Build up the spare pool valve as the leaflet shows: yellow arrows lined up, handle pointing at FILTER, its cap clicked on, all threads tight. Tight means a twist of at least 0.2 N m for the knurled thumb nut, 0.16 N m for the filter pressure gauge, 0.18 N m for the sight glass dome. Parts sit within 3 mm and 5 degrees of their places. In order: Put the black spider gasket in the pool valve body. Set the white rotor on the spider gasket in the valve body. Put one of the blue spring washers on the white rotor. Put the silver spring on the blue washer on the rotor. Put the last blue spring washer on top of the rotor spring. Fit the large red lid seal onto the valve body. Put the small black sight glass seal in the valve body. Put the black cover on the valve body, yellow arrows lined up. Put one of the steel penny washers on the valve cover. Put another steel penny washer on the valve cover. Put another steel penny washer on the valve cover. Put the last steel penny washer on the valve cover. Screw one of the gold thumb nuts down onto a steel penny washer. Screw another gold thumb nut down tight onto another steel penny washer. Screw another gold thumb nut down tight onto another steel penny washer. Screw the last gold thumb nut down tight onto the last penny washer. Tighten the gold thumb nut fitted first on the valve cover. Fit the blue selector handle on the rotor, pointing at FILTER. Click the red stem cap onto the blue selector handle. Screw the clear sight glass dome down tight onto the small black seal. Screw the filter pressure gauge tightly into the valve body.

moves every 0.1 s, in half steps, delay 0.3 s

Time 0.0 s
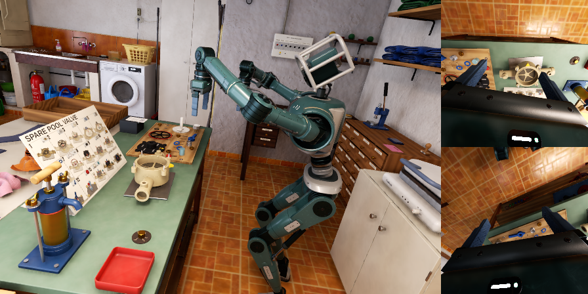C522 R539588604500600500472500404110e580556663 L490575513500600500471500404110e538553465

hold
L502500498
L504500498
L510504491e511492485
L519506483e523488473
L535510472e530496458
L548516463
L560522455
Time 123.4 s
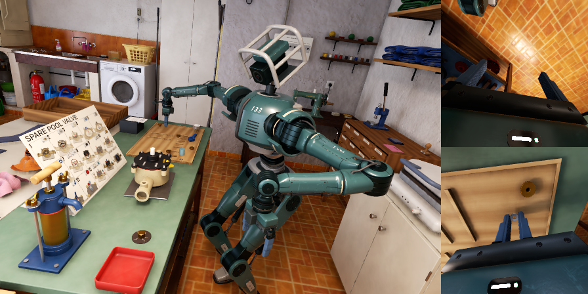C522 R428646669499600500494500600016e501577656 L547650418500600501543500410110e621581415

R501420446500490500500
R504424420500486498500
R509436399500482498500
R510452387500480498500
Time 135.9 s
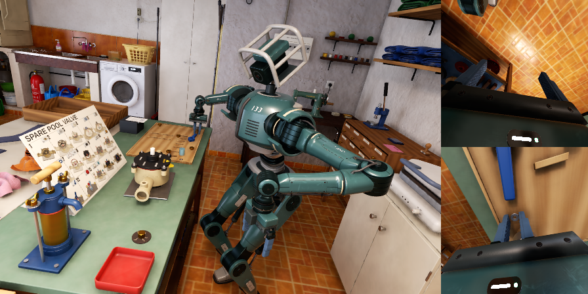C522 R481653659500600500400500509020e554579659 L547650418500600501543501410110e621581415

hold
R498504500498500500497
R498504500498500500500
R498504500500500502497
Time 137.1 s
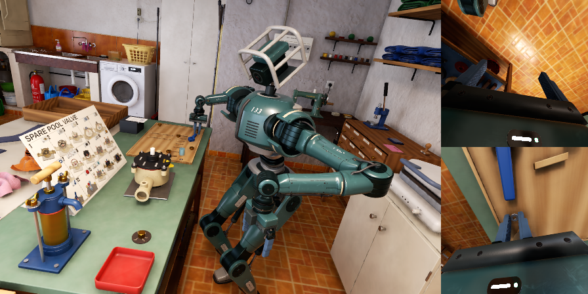C522 R481652659499600500400499510016e554580659 L547650418500600500543500410110e621581415

R485418485e492486502 Le502500500
R472418467e472490507 Le500500500
R451420440e445490515 Le500502500
R436428419e415488516
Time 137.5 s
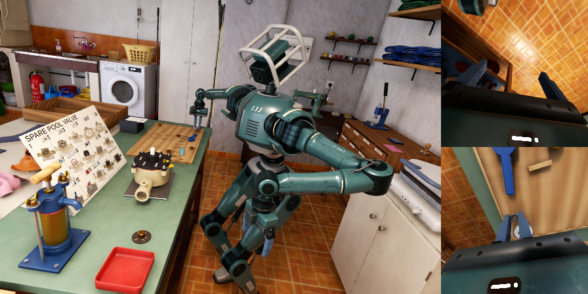C522 R480639659499600500400499509016e555576658 L547650418500600501543501410110e621580415

R427446404e399494515
R429466400e390494508
R431484395e388502502
R435494395
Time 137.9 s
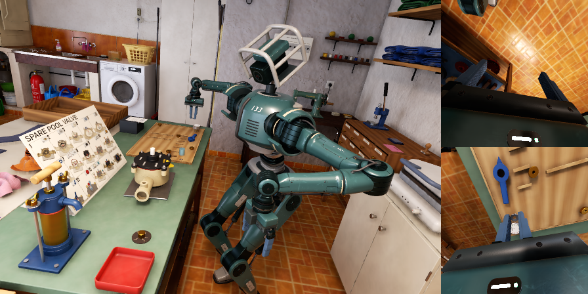C522 R471623648499600500400499509016e545574661 L547650418500600500543500410110e621580415

R439500395500500500500
R443502395
R446500393
R453500394
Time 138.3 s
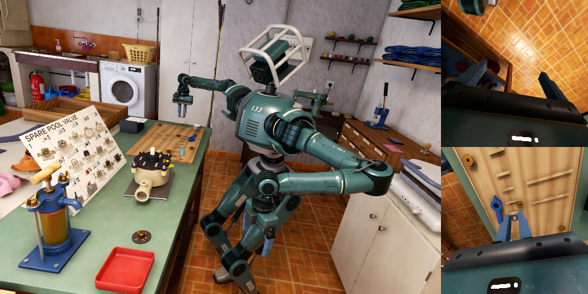C522 R456618626499600500400499509016e522574662 L547650418500600500543500410110e621580415

R457500394
R458500392
R462500392
R466500392
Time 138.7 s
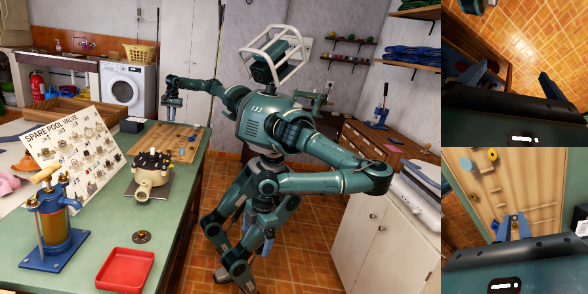C522 R444618604500600500400500510016e498575655 L547650418500600500543500410110e621580415

R472502393e422504426
R476500391
R480500389
R482500389
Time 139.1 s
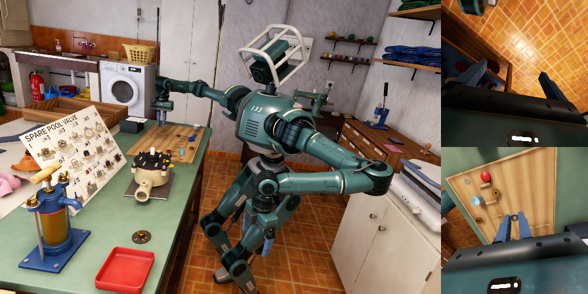C522 R436618581500600500400500510016e478578642 L547650418500600500543500410110e621580415

R486500387
R492500386
R496500388
R500500388
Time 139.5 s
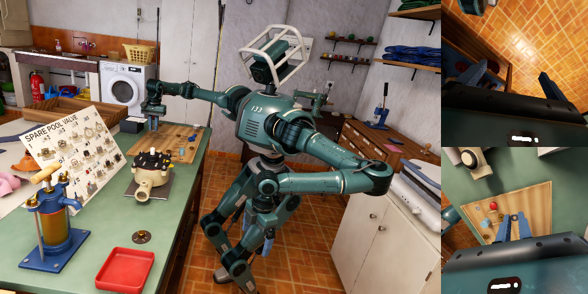C522 R431618558500600500400500510016e464579624 L547650418500600500543500410110e621580415

R504500386
R508500387e485490399
R509500403
R508500423
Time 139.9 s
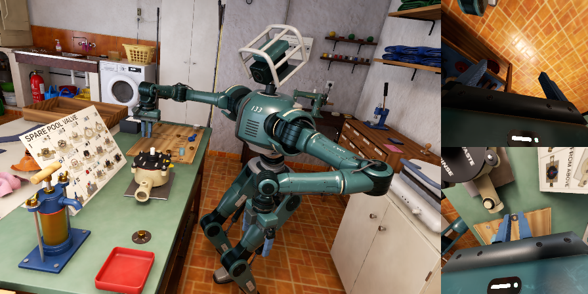C522 R429618534500600500400500510016e455579603 L547650418500600500543500410110e621580415

R506500452
R503498474
hold
R500500498
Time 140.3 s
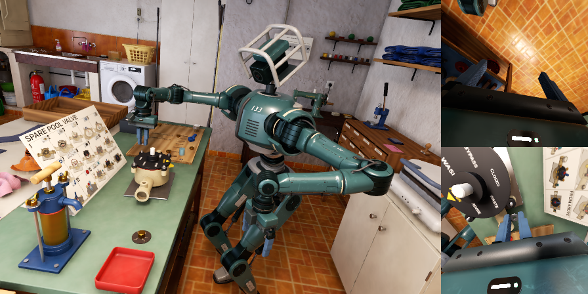C522 R431618514500600500400500509016e453577584 L547650418500600500543500410110e621580415

hold
hold
R500504500500500498500
R500506500
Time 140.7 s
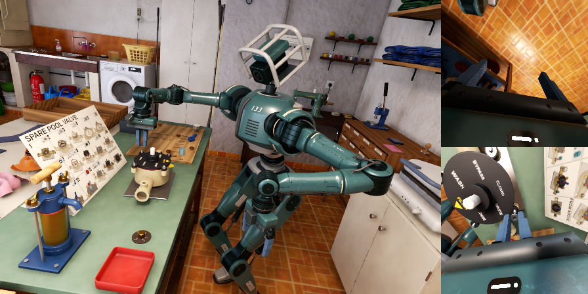C522 R431618510500600500400500510016e453577581 L547650418500600501543500410110e621580415

R500512500
R500518500
R500520500
R500516500498500498500
R500516500
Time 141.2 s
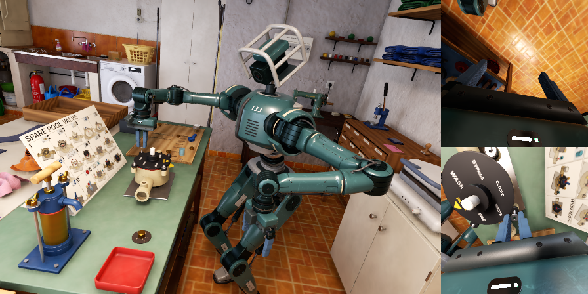C522 R431619510501600500400501510016e453578581 L547650418500600501543501410110e621580415

R500520500
R500518500
R500510500
R500504500
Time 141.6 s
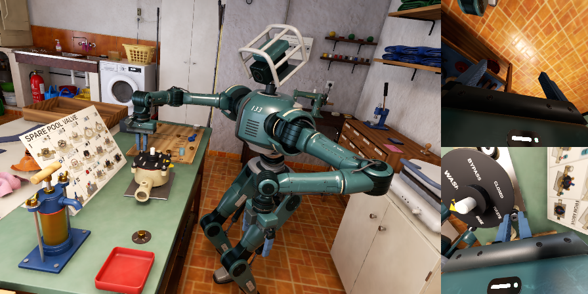C522 R431623510501600499400501510016e453580581 L547650418500600501543501410110e621580415

hold
hold
R500500500500500500511
hold
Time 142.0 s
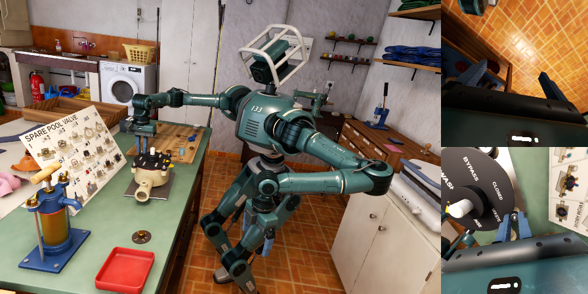C522 R431625510501600499400501510016e453581582 L547650418500600501543501410110e621580415

hold
hold
hold
R500496500
R500488500
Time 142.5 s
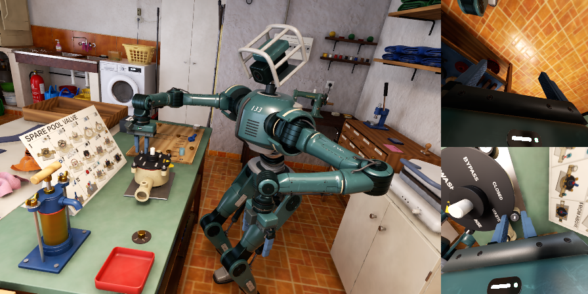C522 R431625510501600499400501510027e453581582 L547650418500600501543500410110e621580415

R500470500
R500454500
R500436500
R498426500
R498430500e501454490
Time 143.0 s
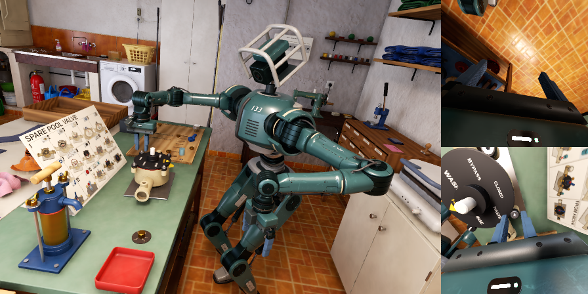C522 R431621510501600499400501510027e453579581 L547650418500600501543500410110e621580415

R500444500e504452496
R500464500e504466498
R500482500
hold
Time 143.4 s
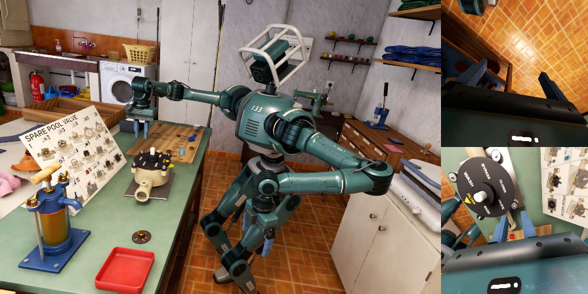C522 R431607510501600499400501509027e453572580 L547650418500600501543501410110e621580415

R500498500
hold
hold
B499498495
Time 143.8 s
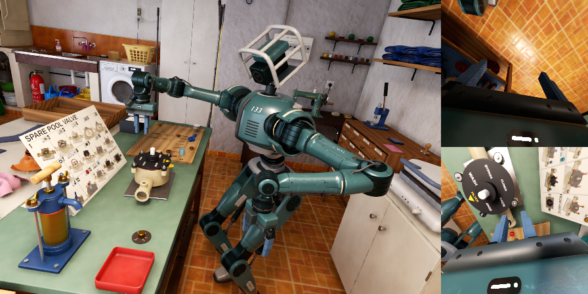C522 R431603510501600499400501509027e454567580 L547650418500600500543500410110e621581415

B496491480
B491483462
R498500504500500500500 B488477449
B488477449
B491481458
B495489475
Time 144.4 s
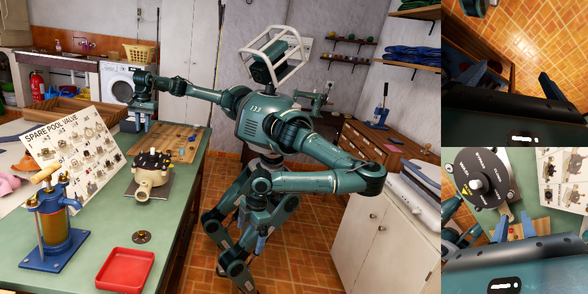C522 R430603521501600499401501515027e456567589 L541650422500600501538501408110e614581416

hold
hold
hold
hold
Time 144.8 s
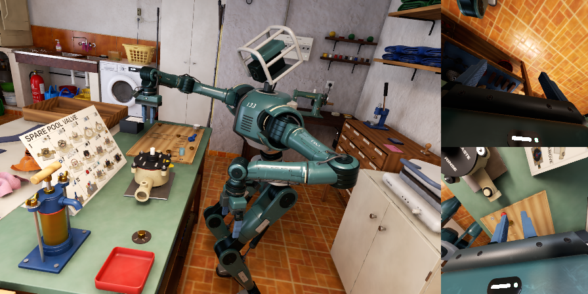C522 R429603548501600499404501527027e464567611 L527650436500600500526500404110e599581420

hold
hold
hold
R506500502
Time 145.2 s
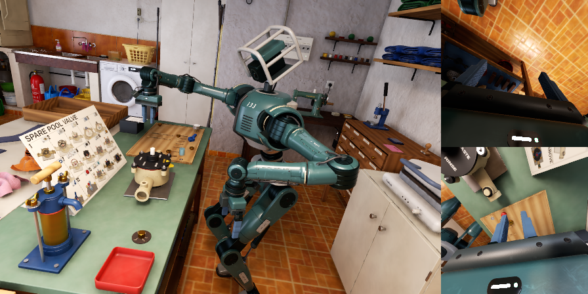C522 R429603547501600499404501526027e464567611 L527650435500600500527500404110e600581420

R514500505
R537500512500498500500e506488530
R561500521500496500500e511482550
R588502530500496500500
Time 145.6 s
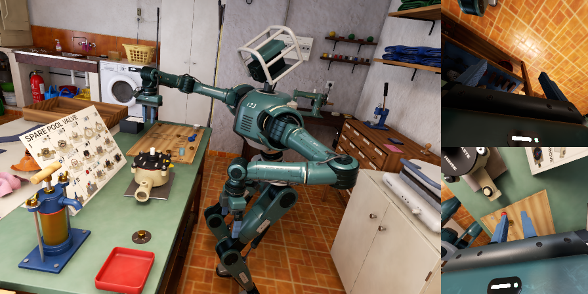C522 R430603547501600499404501526027e464567611 L527650435500600501527500404110e600581420

R604506535500494500500
R610518534500494500500
R606532533502494500500
R590550529
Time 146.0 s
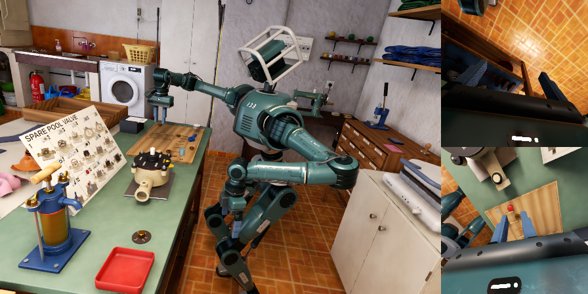C522 R444604551500600499403500524027e466565620 L527650435500600501527501404110e600581420

R567564523500498498500
R539572512500498498500
R518574505
R506574502
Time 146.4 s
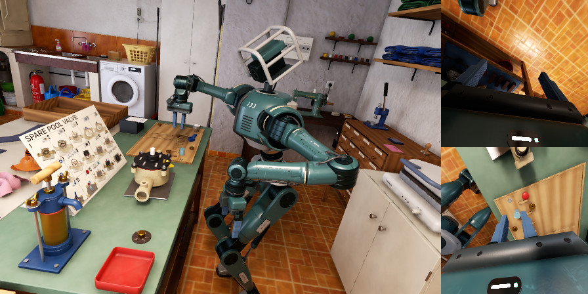C522 R464612558499600500402499521027e468568631 L527650435500600501527501404110e600581420

R502574502
R500572500
R500570500
R500562500
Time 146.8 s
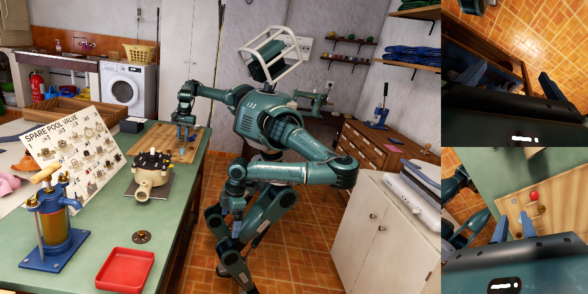C522 R468627559500600500402500520027e469576634 L527650435500600501527501404110e600581420

R500550500
R500532500
R500516500
hold
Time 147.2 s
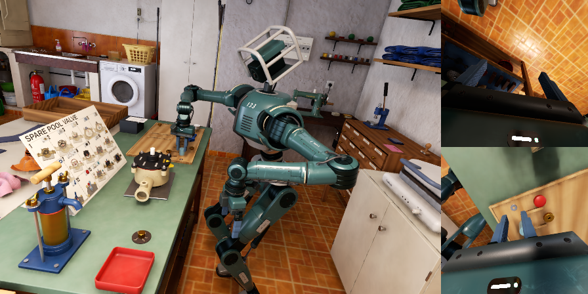C522 R468641559500600500402500520027e469583634 L527650435500600501527500404110e600581420

hold
hold
R500504498
R500510498
R500522500
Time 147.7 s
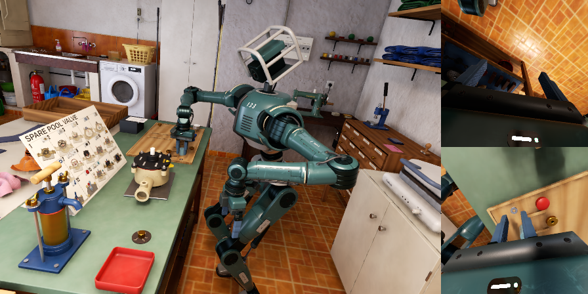C522 R468645559500600500402500520027e469585634 L527650435500600501527500404110e600581420

R500530500498500500500
R502532500
R502528500
R500518500
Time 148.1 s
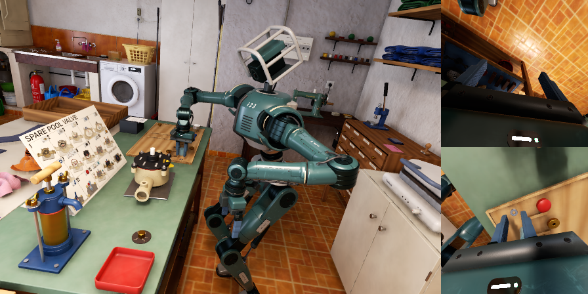C522 R468648559500600500402499520027e469586633 L527650435500600501527500404110e600581420

R500512500
hold
hold
R500504500500498498497
